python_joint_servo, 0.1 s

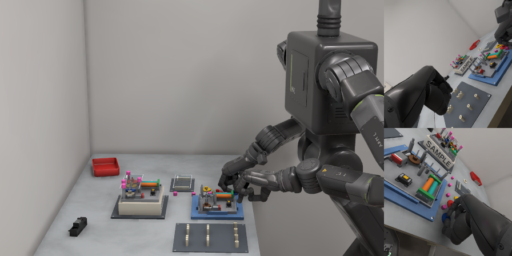R joints -28 34 -36 134 -32 -78 65, 205 -213 2, 2 -12 -99, 96 -27 5, 1, tips 18 34 106, 19 55 108, 6 45 63, -10 42 56, -22 42 50. L joints -20 54 -46 139 -49 -32 64, 249 100 106, 52 -25 -82, -64 53 -56, 0, tips 21 -44 80, 17 -48 125, 6 -44 74, -10 -40 66, -22 -39 59. Torso joints 357. Base. Camera 614 1689 762, -14 -95 -27, -99 14 0
right.servo_j([-0.496, 0.595, -0.623, 2.337, -0.558, -1.369, 1.130])
right.gripper.move(0.001)
right.move_thumb(0.018, 0.034, 0.106)
right.move_index(0.019, 0.055, 0.108)
right.move_middle(0.006, 0.045, 0.063)
right.move_ring(-0.010, 0.042, 0.056)
right.move_little(-0.022, 0.042, 0.050)
left.servo_j([-0.354, 0.941, -0.803, 2.418, -0.852, -0.555, 1.121])
left.gripper.move(0.000)
left.move_thumb(0.021, -0.044, 0.080)
left.move_index(0.017, -0.048, 0.125)
left.move_middle(0.006, -0.044, 0.074)
left.move_ring(-0.010, -0.040, 0.066)
left.move_little(-0.022, -0.039, 0.059)
torso.move(0.357)
base.move(0.000, 0.000, 0.000)

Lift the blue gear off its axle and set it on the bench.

right.servo_j([-0.496, 0.594, -0.623, 2.337, -0.558, -1.370, 1.130])
right.gripper.move(0.006)
right.move_thumb(0.018, 0.030, 0.107)
right.move_index(0.018, 0.059, 0.108)
right.move_middle(0.006, 0.045, 0.062)
